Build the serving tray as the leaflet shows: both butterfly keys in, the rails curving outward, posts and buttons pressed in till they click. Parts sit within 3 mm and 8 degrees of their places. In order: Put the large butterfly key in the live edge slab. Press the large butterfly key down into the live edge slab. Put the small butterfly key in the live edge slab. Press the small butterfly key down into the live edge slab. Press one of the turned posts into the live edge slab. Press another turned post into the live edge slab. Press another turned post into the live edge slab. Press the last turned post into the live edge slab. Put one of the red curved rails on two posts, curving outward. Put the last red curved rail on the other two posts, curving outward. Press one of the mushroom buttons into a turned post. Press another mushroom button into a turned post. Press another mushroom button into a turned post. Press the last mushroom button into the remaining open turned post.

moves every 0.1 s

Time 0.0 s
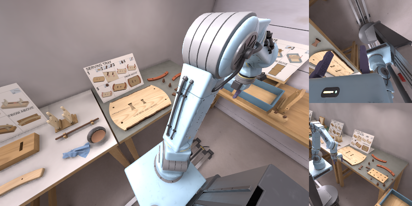C548 R600592345511599497539493408072e528518305

hold
R500503500
R500510500e500509500
R500518500e500518500
R500522500e500522500
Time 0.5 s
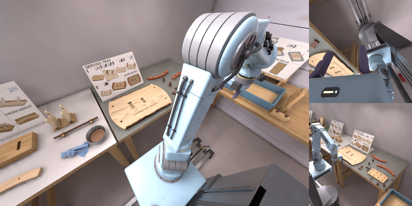C548 R600592345511599497539493408072e528519305

R500522500e500522500
R500517500e500520498
R500509500e500512498
R500502500e500504500
hold
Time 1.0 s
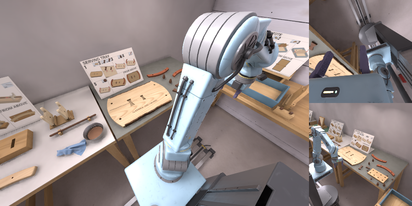C548 R600591345511599497539493408072e528518305

hold
B500499500
B500493500
B500484500
B501474500
B501464500
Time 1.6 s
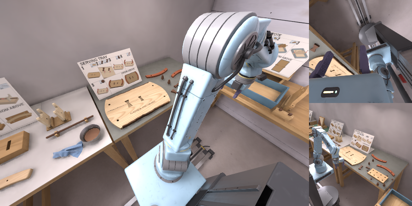C548 R600592345511599497539493408072e528518305

B500455500
B501449500
B501443500
B501439500
B501437500
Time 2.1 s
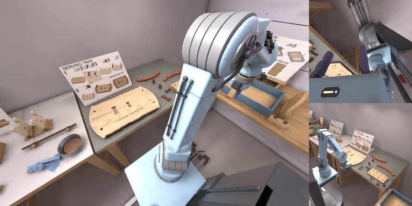C548 R600592345511599497539493408072e528518305

B501436500
B501435500
B501437500
B501442500
B501446500
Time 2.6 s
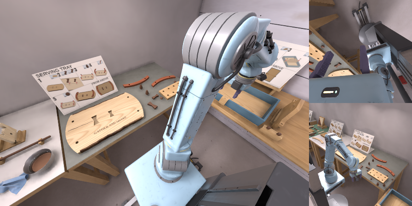C548 R600592345511599497539493408072e528518305

B501452500
B500460500
B500470500
B501480500
B500489500
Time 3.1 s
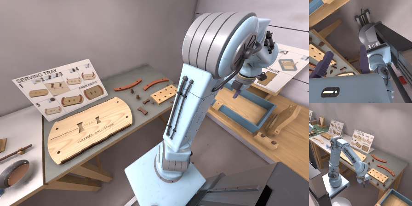C548 R600592345511599497539493408072e528518305

hold
hold
hold
hold
hold
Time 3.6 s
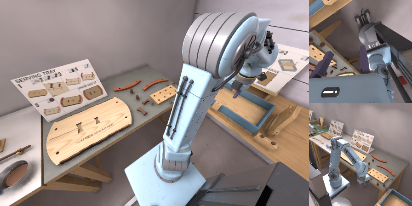C548 R600592345511599497539493408072e528518305

hold
R489504503500495500500
R478507505501491500495
R479507504501492500500
R487505503501494500500
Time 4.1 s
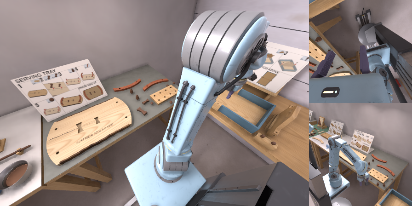C548 R593594347511599499549494413067e527517300

R490504503500495500500
R489503502500496500500
R490503502500496500500
R490503503500496500500
R490503503501496500500e496499496
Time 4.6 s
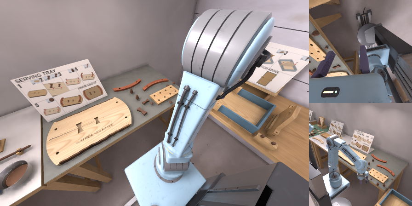C548 R587596348512599500555493417067e526517296

R490503502501496500500e495499496
R489503502500495499500e495499496
R491503502500496499496e496500496
R491503502500496500500e497500496
R492502502500496500500e498500496
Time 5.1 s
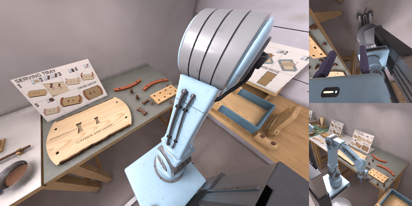C548 R582598349512599502562494422063e523516294

R492502502501496500500e497499498
R492503502501496500500e495499500
R491503502500496500500e493500501
R491502502500497500500e491501502
R492502502500497500500
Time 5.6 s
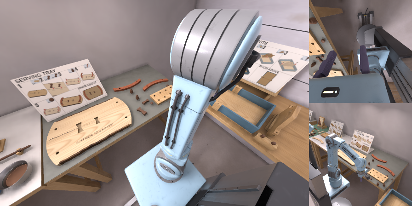C548 R577599350512599503567494426063e520516294

R492502502500496500500
R492503502501496500500
R492503502501496500500
R492502502500496500500
R485505503500492500497
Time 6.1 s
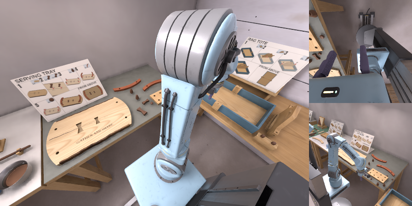C548 R573601351512599505573495432063e514517296

R468511508501484500500
R455515511502478500494
R452516511502476500500e476502494
R452516511502475500497e484501490
R451516511502474500500e491500490
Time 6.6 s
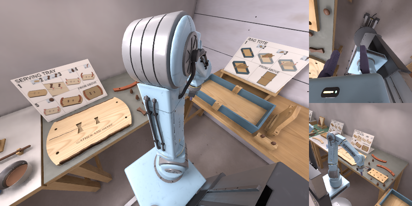C548 R551608357509599511593496464054e501518295

R451516512501473501496e497499491
R452516512501473501500e505499493
R454516511501475501497e510498496
R460513508501479501500e514497499
R466511508501481501500e515498502
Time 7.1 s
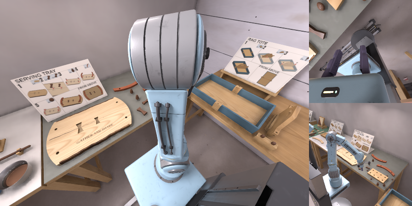C548 R524617363501599516599496515047e504517292

R468511508501482502496e508500507
R465512508501482502500e495502511
R464512508501482501497e482504513
R460514509501480501500e473507515
R455517510501478502497e473509518
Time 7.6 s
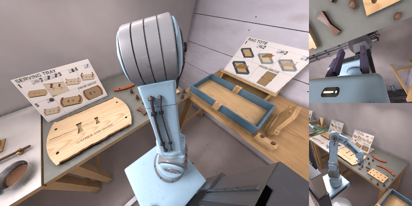C548 R503624368493598517587497549038e498519298

R454520511501478502500
R455522510500479502500
R458526509500481502500
R463530508500484502500
R476527505500489502500
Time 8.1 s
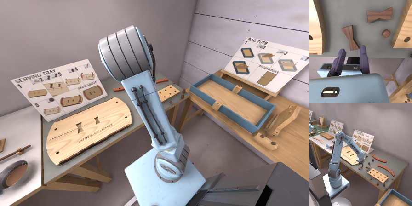C548 R480638372485598513565499576037e484526311

R489522502500495502503
R497513501
R500505500500499500496
hold
hold
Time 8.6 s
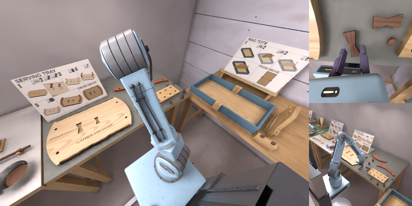C548 R479643373484598513562500578034e482529317

hold
hold
R498505498500501501496
R496511495500502501494
R497513494500502500500
R497512495500501500497
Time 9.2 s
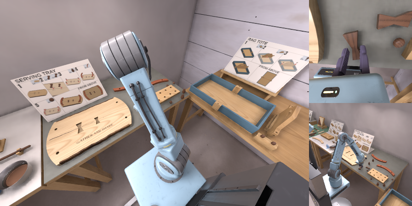C548 R477648371484598513564500577026e481530319

R497510496500501500500
R498506497
hold
hold
R500500500
R500500500500500500475
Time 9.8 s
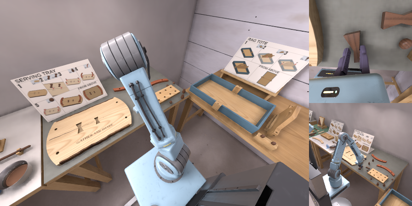C548 R477650370484598513565500576025e480531320

hold
hold
hold
hold
hold
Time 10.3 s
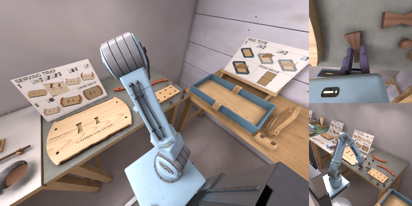C548 R477650370484598513565500576018e480531320

R498491499
R494481498
R481476494
R467477490
R458483486501501499500
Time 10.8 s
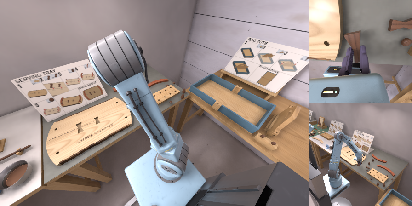C548 R466639366484598514565500576018e479528309

R454489484
R453495484500502500500
R453498485
R453499485500503500500
R452499484500504500500
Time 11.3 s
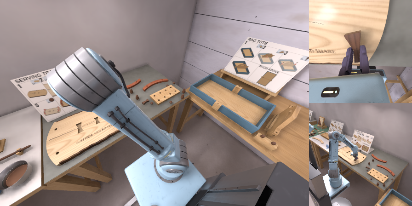C548 R440637357485598514568500573018e467531295

R452500484500504500500
R452500484500504500500
R452501484501505500500
R452501484501505501500
R453501484500506501500
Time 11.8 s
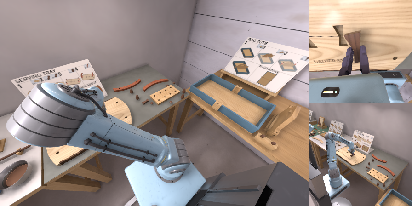C548 R416637349486598516574500567018e453541282

R453502485500507500500
R455504485500506500500
R459505487500506500500
R472507491500505501500
R483509494500503501500
